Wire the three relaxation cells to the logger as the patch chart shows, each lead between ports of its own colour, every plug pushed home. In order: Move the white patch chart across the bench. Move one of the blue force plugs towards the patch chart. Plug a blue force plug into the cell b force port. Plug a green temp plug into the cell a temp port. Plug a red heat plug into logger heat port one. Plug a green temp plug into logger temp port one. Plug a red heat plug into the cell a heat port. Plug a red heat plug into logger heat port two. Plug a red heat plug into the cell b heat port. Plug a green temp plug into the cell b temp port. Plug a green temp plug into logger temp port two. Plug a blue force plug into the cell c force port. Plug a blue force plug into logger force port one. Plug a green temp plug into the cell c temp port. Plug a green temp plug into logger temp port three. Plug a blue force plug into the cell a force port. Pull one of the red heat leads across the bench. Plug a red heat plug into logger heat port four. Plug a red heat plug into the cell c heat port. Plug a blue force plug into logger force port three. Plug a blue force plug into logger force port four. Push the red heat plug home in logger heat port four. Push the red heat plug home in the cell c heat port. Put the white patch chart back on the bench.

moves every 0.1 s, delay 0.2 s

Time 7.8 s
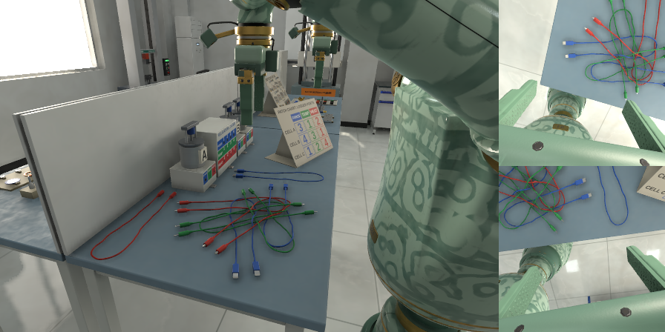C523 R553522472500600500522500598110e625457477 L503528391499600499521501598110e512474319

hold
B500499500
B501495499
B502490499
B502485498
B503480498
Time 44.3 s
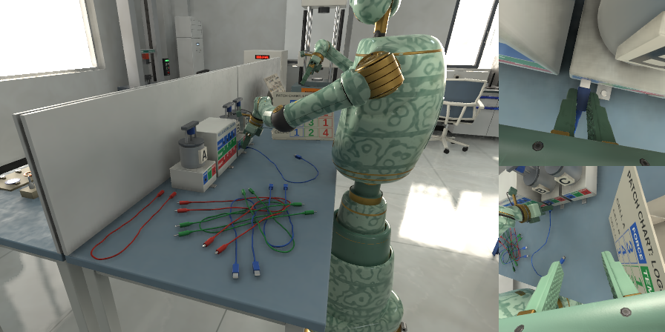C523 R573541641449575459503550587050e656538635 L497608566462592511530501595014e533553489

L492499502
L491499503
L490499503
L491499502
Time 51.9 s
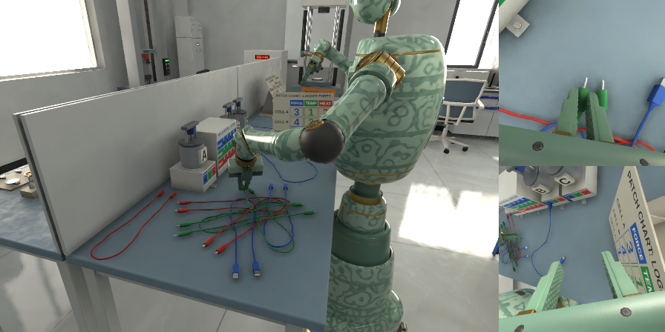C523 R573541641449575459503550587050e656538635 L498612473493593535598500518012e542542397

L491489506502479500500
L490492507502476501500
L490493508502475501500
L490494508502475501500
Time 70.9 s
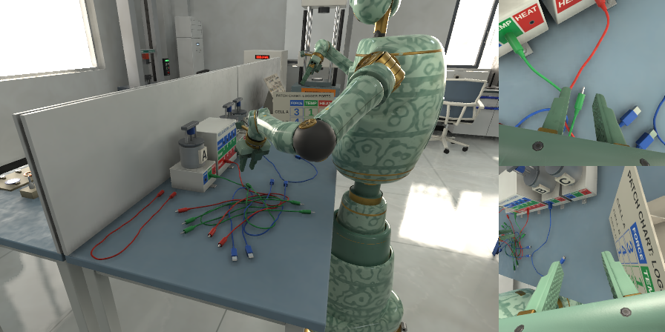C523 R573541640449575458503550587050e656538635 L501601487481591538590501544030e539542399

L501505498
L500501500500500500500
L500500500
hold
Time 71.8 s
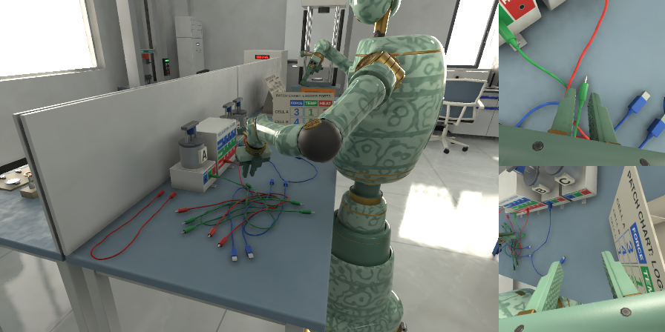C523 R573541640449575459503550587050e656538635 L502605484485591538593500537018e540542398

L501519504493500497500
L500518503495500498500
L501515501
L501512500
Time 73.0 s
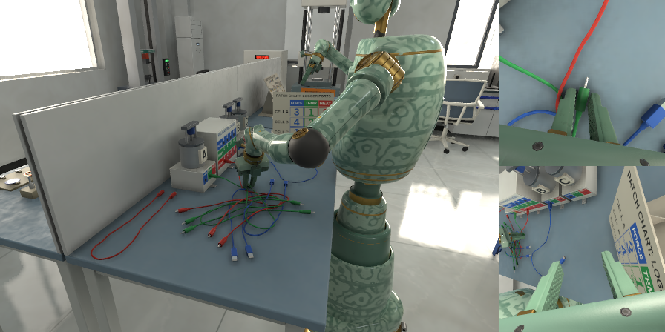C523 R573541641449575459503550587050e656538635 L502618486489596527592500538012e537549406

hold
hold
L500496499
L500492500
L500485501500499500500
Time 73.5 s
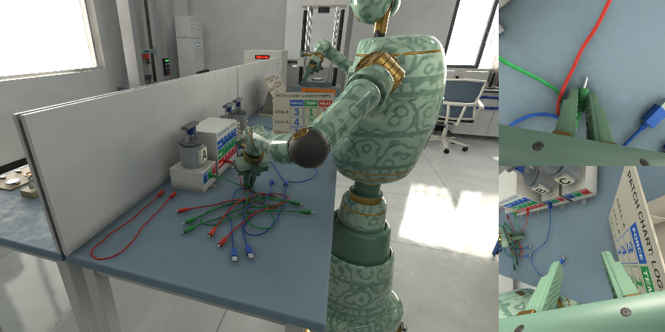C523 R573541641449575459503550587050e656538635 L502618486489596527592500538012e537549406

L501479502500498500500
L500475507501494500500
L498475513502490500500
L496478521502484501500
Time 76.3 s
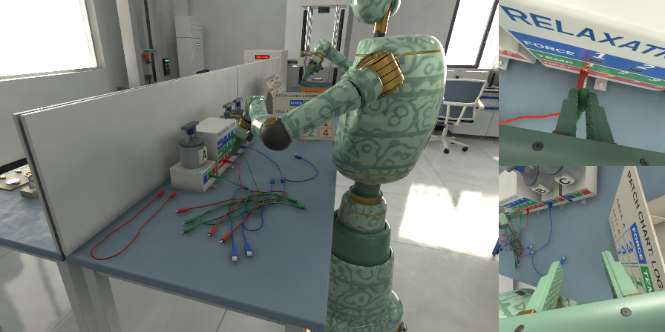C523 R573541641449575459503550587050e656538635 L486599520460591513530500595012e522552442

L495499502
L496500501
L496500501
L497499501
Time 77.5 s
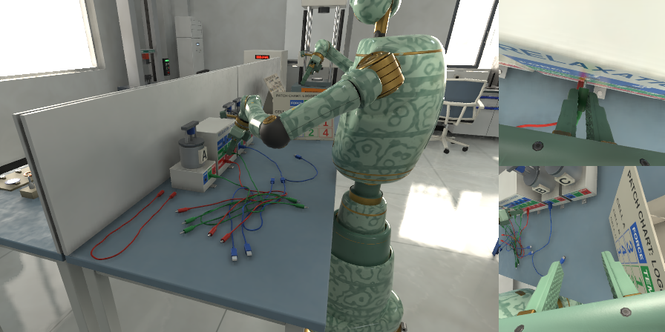C523 R573541640449575459503550587050e656538635 L482599521460591512530501595012e521551444

L491500503
L490500503
L491500503
L493500502
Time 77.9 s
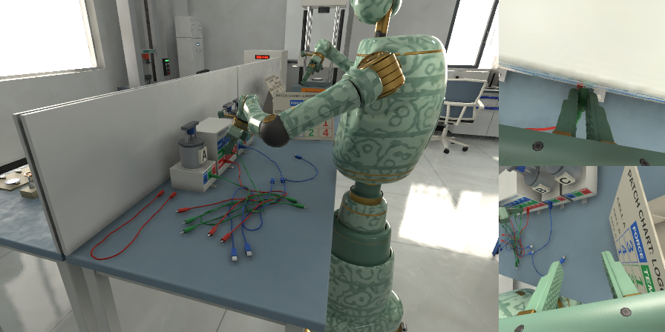C523 R574541640449575459503550587050e656538635 L480598522461591511530501595012e521551446

hold
hold
L497500501
L501500499
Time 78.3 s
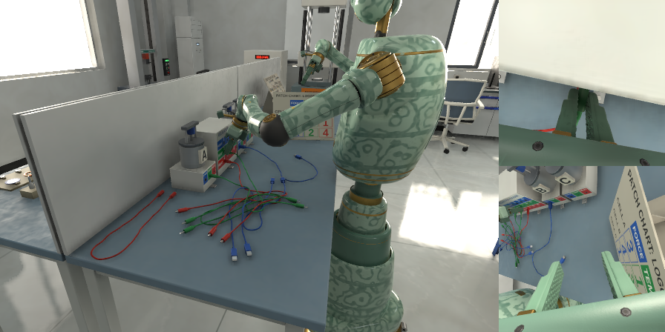C523 R574541640449575459503550587050e656538635 L480598522461591511530501595012e521551446

hold
L502500500
hold
hold
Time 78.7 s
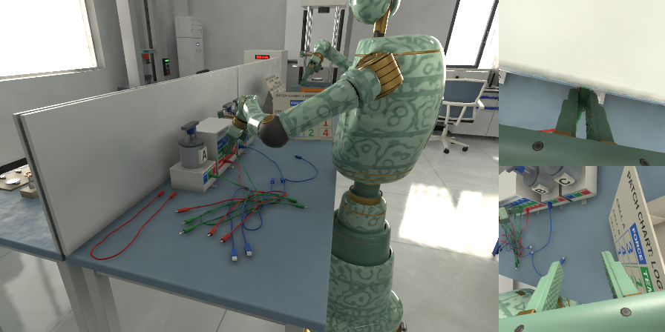C523 R573541641449575458503550587050e656538635 L480599522460591512530501595012e521551445

L501500500500500500518
hold
hold
hold
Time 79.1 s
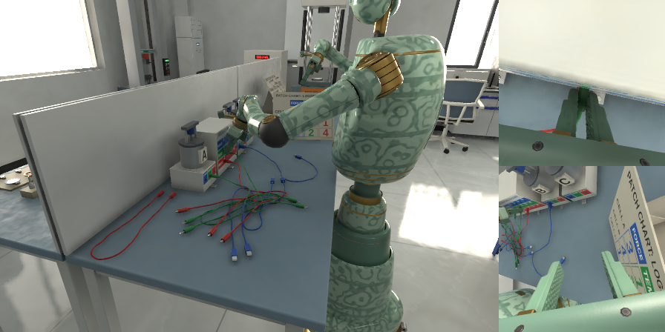C523 R573541641449575459503550587050e656538635 L480599522459591512530501595026e521551445

L501499499
L502496499
L504492498
L507486496
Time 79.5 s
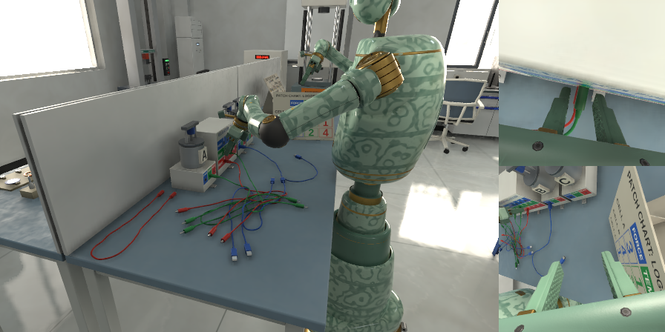C523 R573541641449575459503550587050e656538635 L481598522460591512530501595030e521551445

L509482492500498500500
L509483484500494500500
L506487474500490500500
L501494462500485499500
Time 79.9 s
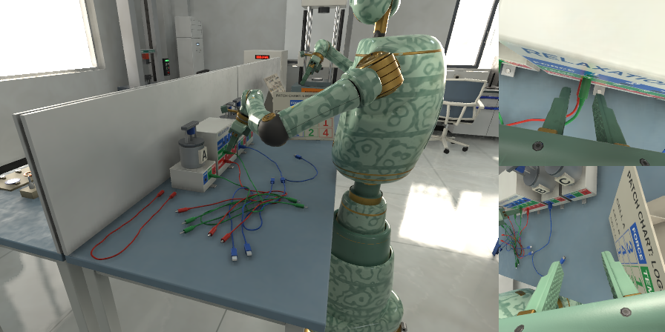C523 R573541641449575458503550587050e656538635 L484592519459591511528501596030e520549443

L497501452500480499500
L495506446500477500500
L494507444499476500500
L494507444499476499500
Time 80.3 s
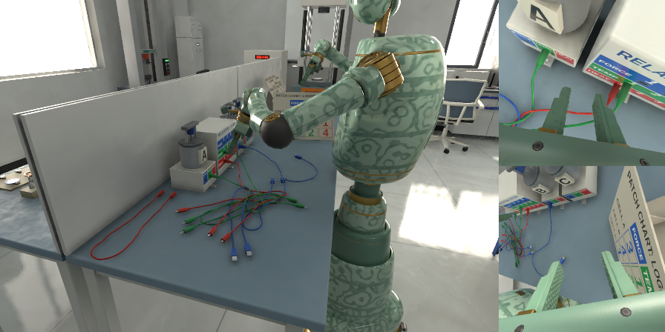C523 R573541641449575458503550587050e656538635 L484590502458591501504500600030e521547432

L494507444500476499500
L494507444500476500500
L495507444500476500500
L495507445500476500500
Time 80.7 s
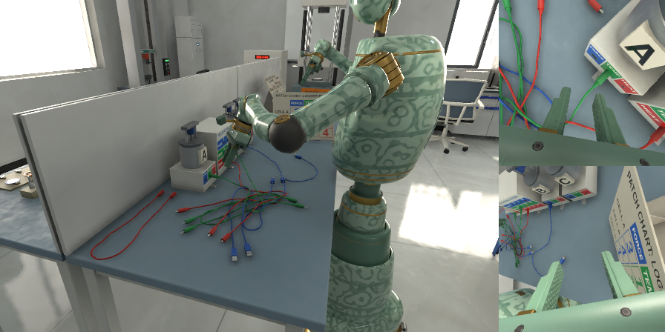C523 R573541641449575458503550587050e656538635 L481593478460591487469500595030e526545418

L495507445500476500500
L495507446500476500500
L495506446500476500500
L496506446500476500500
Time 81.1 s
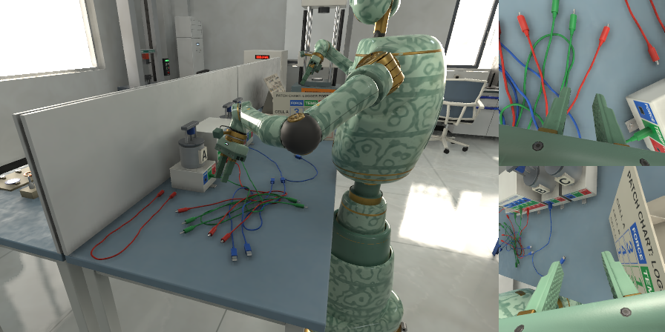C523 R573541641449575458503550587050e656538635 L479597454467591474437500578030e532541406

L496507446499477500500
L496508450500479500500
L497509454500480500500
L498511465500484500500
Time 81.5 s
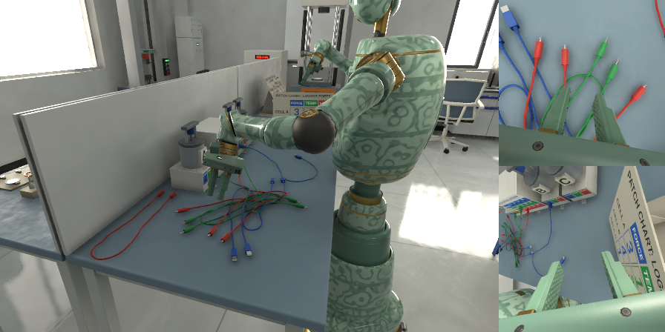C523 R573541640449575458503550587050e656538635 L477600430478591464414500551030e537537399

L498512476500490500500
L499510488500495500500
L500507496
L500504500
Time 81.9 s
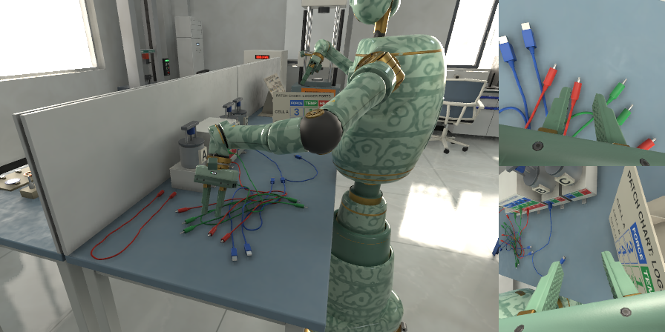C523 R573541640449575459503550587050e656538635 L476605417487591460405500532030e540536396

hold
hold
hold
L501503499500501500495
L502506498
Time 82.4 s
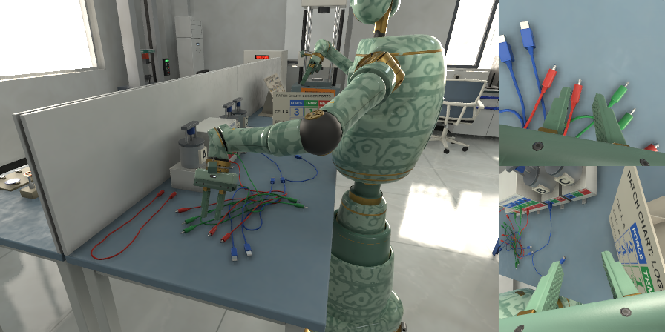C523 R573541640449575459503550587050e656538635 L476606416487591460405500531030e540537396

L502511497500502500500
L502516497501503500500
L502517497
L502515498500501500500e499502502
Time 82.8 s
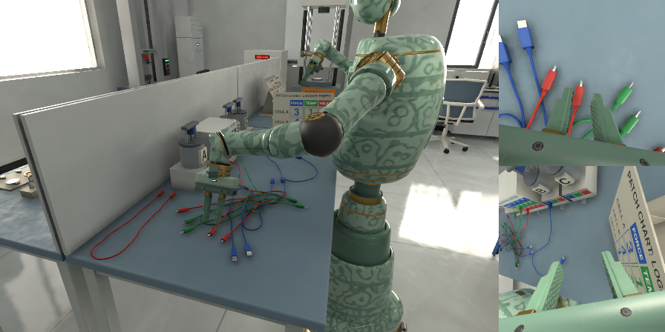C523 R573541641449575459503550587050e656538635 L477610415486591461406500534025e540538396

L501512500500501500500
L500509500
L500506500
L500503500
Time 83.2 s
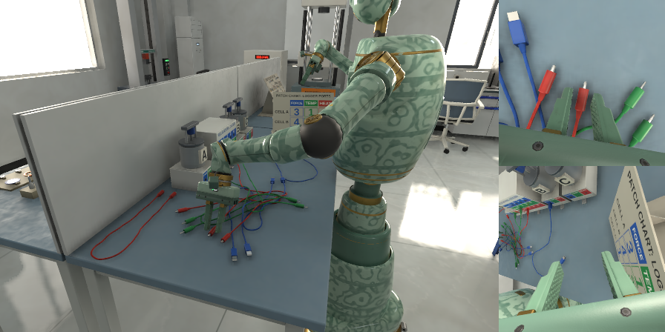C523 R573541641449575459503550587050e656538635 L477616415485591461407500535025e540539397

hold
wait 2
L500501500500500500475
hold
hold
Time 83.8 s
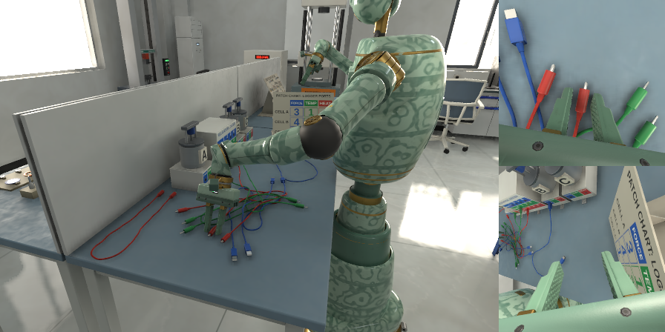C523 R573541641449575458503550587050e656538635 L477617415485591461407500536025e540540397

L499500500
hold
hold
hold
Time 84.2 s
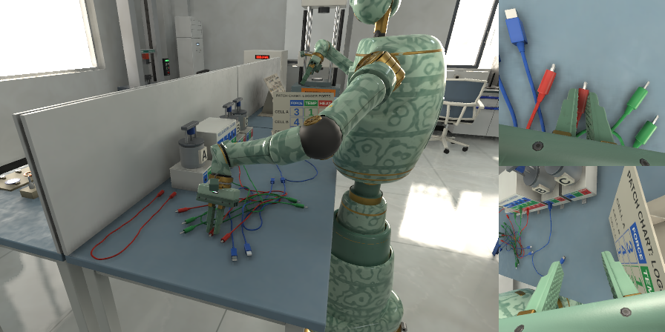C523 R573541641449575458503550587050e656538635 L477617415486591461407500536012e540540397

L500496500
L500492500
L501485501500501500500
L501479503500502500500
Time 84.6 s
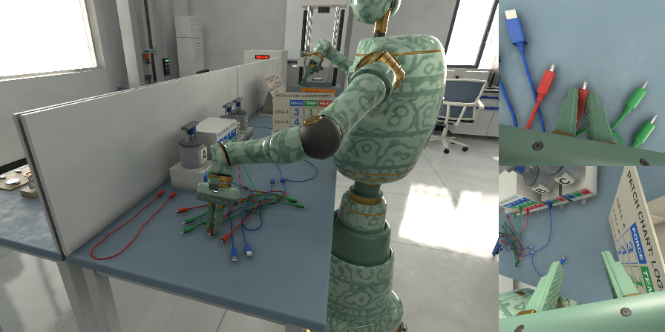C523 R573541640449575459503550587050e656538635 L477616415485591461407500536012e540540397

L502478510500506500500
L502481519500511500500
L503486529499517500500
L505491537499521500500
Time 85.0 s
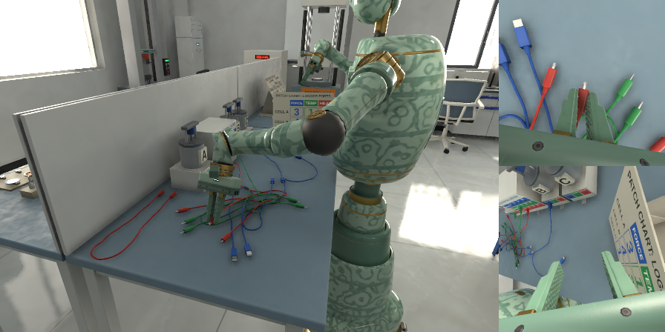C523 R573541640449575459503550587050e656538635 L478608418482591462409500542012e541537395

L505494541499524501500
L505496544499525501500
L506497544499525501500
L506496544500526501500
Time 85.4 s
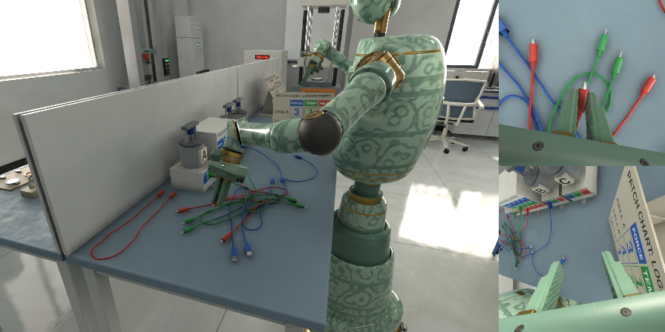C523 R573541641449575459503550587050e656538635 L479604435470590469428500569012e540537396

L506496545500526501500
L506496546500526501500
L506496545500525501500
L506496545500525501500e490505514
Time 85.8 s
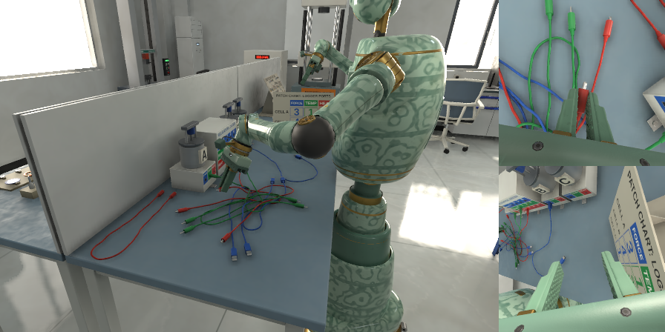C523 R573541640449575459503550587050e656538635 L482603454460590482459500591012e537541400

L507495546500526501500
L507495545500526501500
L506497543500524501500
L504500540500521501500
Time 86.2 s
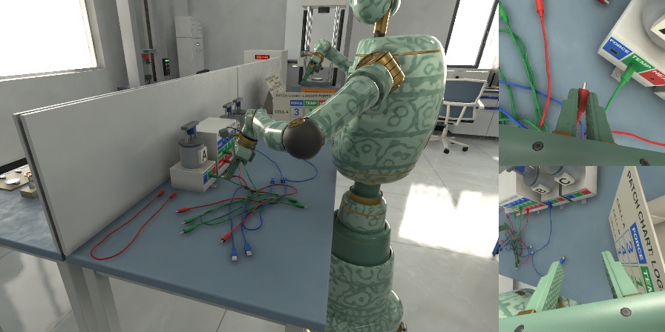C523 R573541641449575459503550587050e656538635 L484601474455589498497500600012e533544406

L498506532501517500500
L493511524501512500500
L488514515501506500500
L486514509
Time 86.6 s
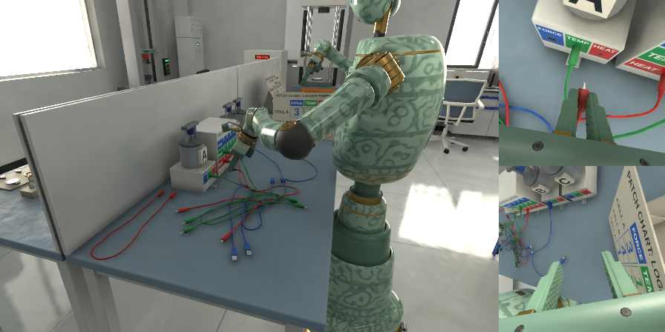C523 R573541641449575459503550587050e656538635 L484603490456589511526500597012e530547414

L487511504
L490506502500500501500
L493502501
L496500501
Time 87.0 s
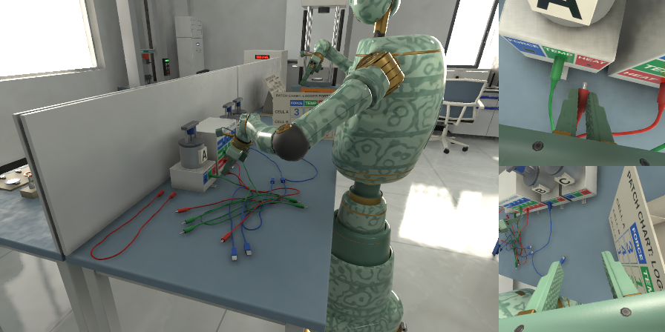C523 R573541641449575459503550587050e656538635 L479608494456589513529500596012e529550419

hold
hold
hold
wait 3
L499500500
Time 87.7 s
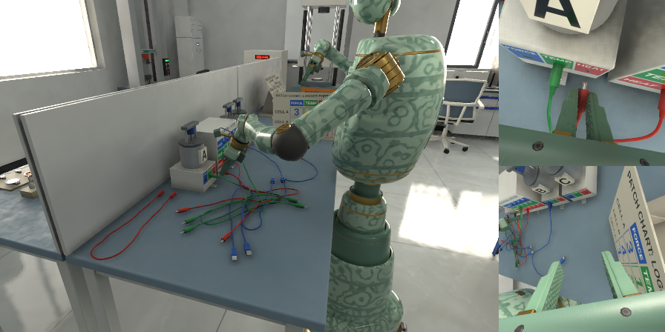C523 R573541641449575459503550587050e656538635 L477608494456589513530500596012e528551420

L498500501500501499500
L496499502499501499500
L494499502499501500500
L495500501
L496500501
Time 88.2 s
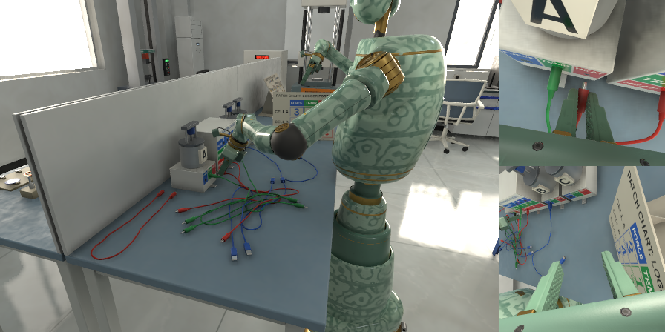C523 R573541641449575459503550587050e656538635 L476608495457589513531501595012e528550421

L496499501
L496499501
L497500501
hold
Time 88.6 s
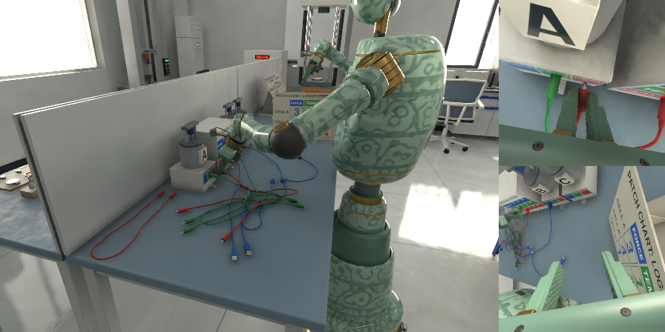C523 R573541640449575459503550587050e656538635 L474608495456589513531501595012e527550422

hold
L498500500
L496500501
L495500501
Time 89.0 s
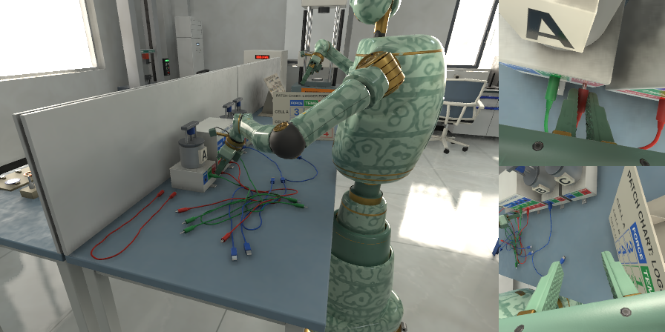C523 R573541640449575459503550587050e656538635 L474608496456589513531501595012e527550423

L493500502
L491501502
L490501503
L490501503
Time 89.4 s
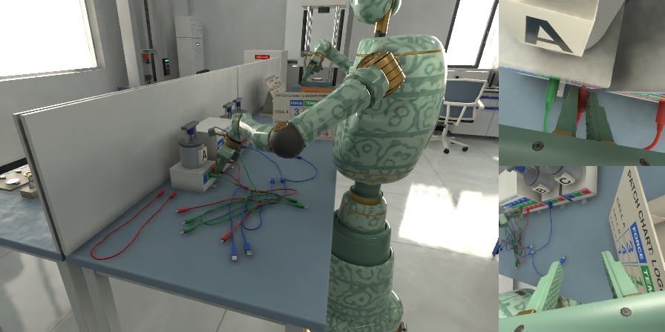C523 R574541640449575459503550587050e656538635 L473608496457589513531501595012e526550423

L493501502
hold
hold
hold
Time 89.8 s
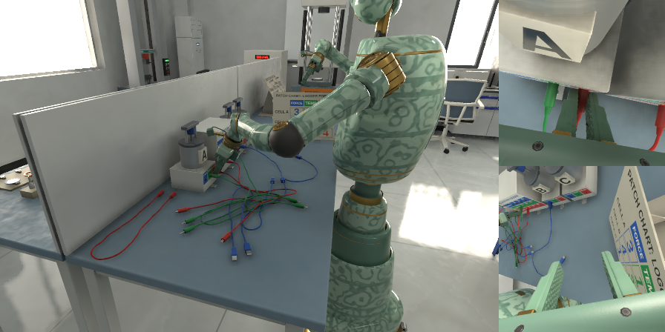C523 R574541640449575459503550587050e656538635 L472608496457590513531501595012e526550424

L497501501
L501501499
hold
L502500500
hold
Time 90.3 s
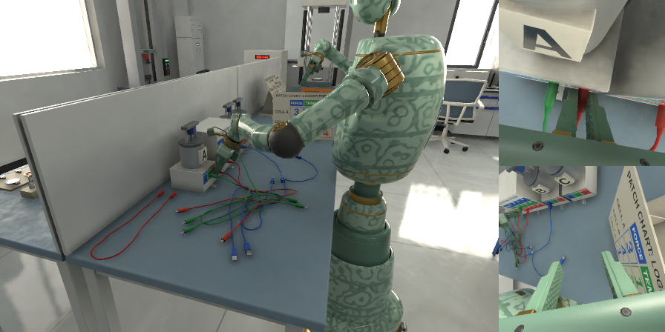C523 R573541641449575459503550587050e656538635 L472608496456589513531501595012e526550424

hold
L501500500500501500518
hold
L501500499
hold
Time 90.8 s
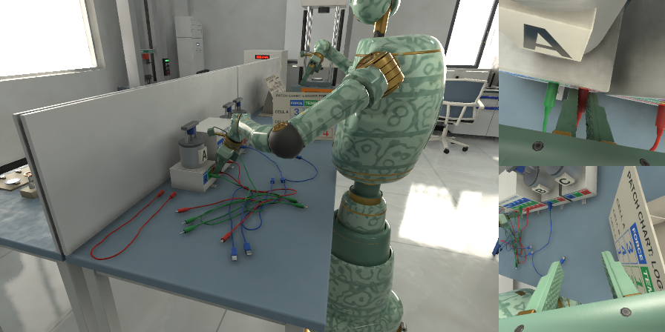C523 R573541641449575459503550587050e656538635 L472608496456589513531501595023e526550424

L501498499
L503495499
L507489497500499500500
L510484494
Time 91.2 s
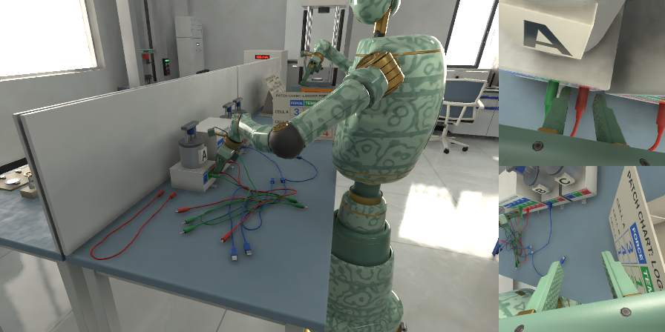C523 R573541641449575459503550587050e656538635 L472608496456589513532501595030e527550423

L511482487500496500500
L511483477500490499500e503487482
L509488465500485499500
L507495454500480499500
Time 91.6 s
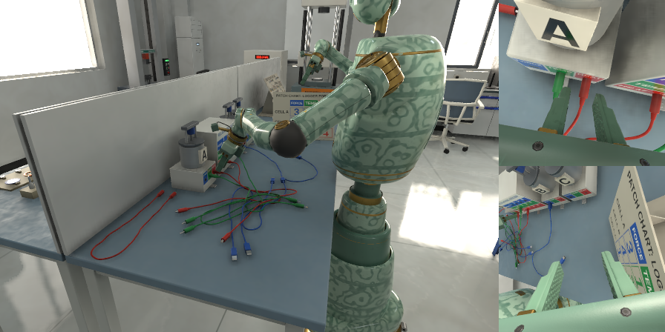C523 R573541641449575458503550587050e656538635 L476602493456589512529501596030e527548419

L506500446500476499500
L505501443500474499500
L505502441500473498500
L504502441500473499500
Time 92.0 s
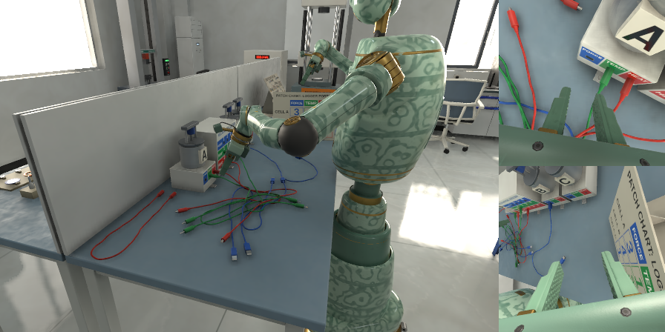C523 R573541641449575458503550587050e656538635 L479599475455589500501500600030e532543408

L505503441500473499500
L505502442500473499500
L506502443500473499500
L506502443500473499500
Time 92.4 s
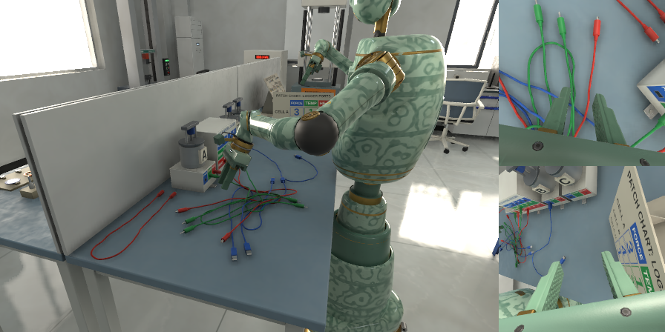C523 R573541641449575458503550587050e656538635 L482600449460590483461500592030e539537396

L506503445500474499500
L505504448500476499500
L505507457501480500500
L504509468501485500500
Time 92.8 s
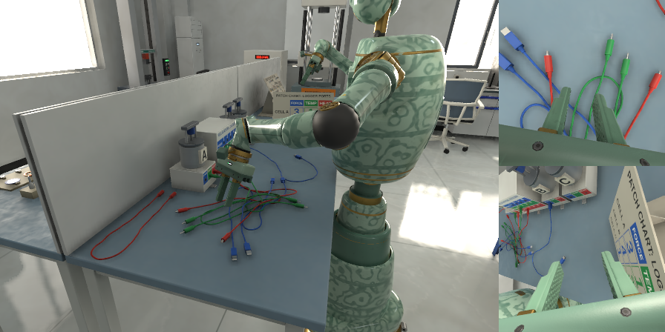C523 R573541641449575458503550587050e656538635 L484601424470590469428500570030e546531389

L502510481500491500500
L501509491
L501506498
hold
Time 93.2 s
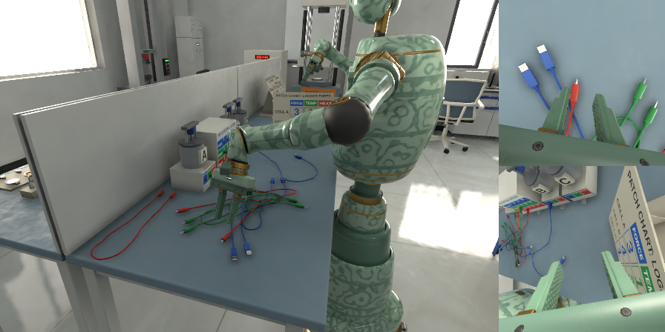C523 R573541640449575459503550587050e656538635 L486605410478591464414500551030e549528386

L500500500
hold
hold
L501503499500499500489
L501508497500498499500
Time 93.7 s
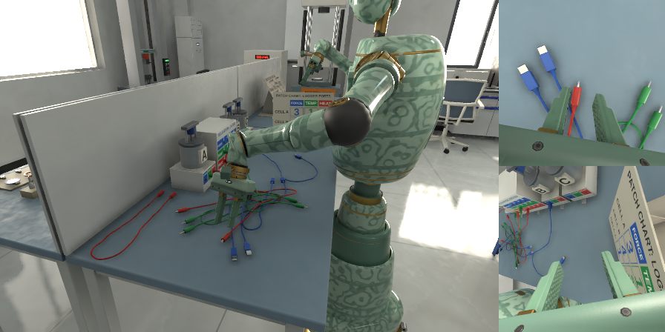C523 R573541640449575459503550587050e656538635 L486607409478591464414500551030e549529386

L501514496500498499500
L500518496501498500500
L500517497
L501515498500499500500
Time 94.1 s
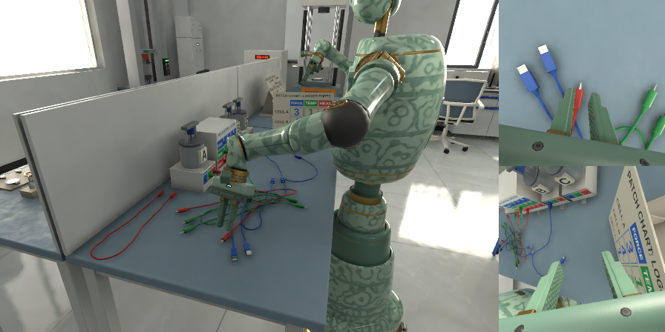C523 R573541641449575459503550587050e656538635 L486610408480591463413501549019e549530387

L501511501
L501507503
L502503503
L502502502
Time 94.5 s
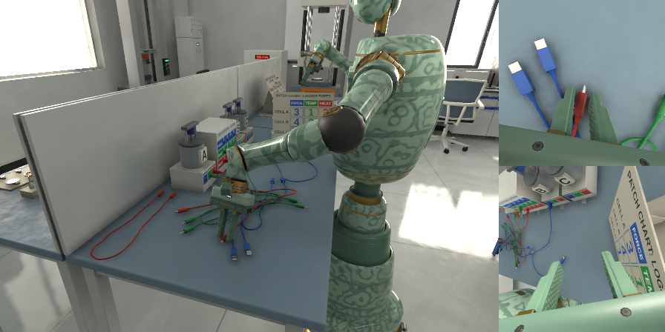C523 R573541640449575459503550587050e656538635 L486617408481591463412500547019e548533388

L502502502
hold
hold
hold
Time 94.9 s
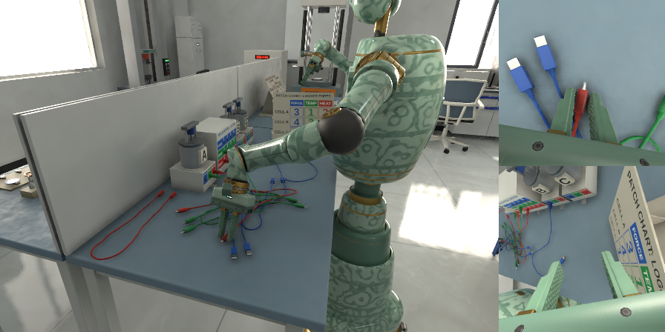C523 R573541641449575459503550587050e656538635 L487617408480591463412500547019e548534389

L501501501501500500481
hold
hold
hold
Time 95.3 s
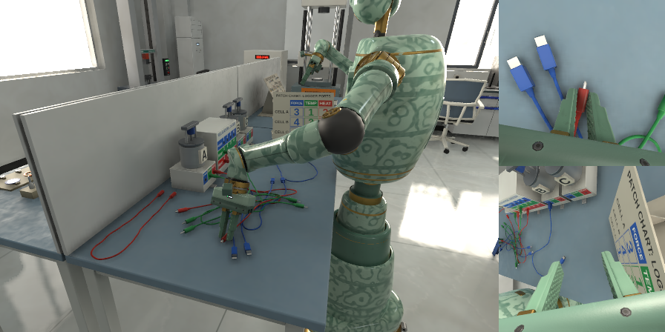C523 R573541641449575459503550587050e656538635 L487617408480591463412500547012e548534389

hold
hold
L501497500
L501492500
L500485501
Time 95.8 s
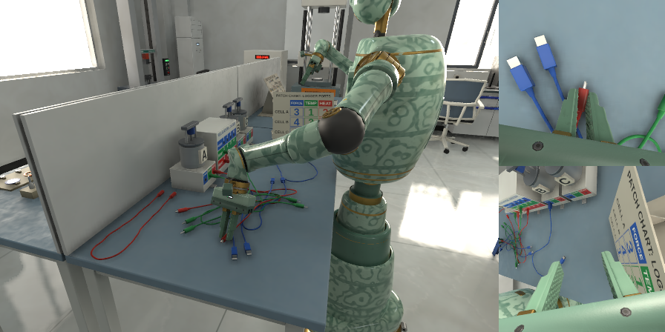C523 R573541641449575459503550587050e656538635 L487617409480591463412500547012e548534389

L501479505500502500500
L503478514500505500500
L505481523500507500500
L507487535499511500500e494501504
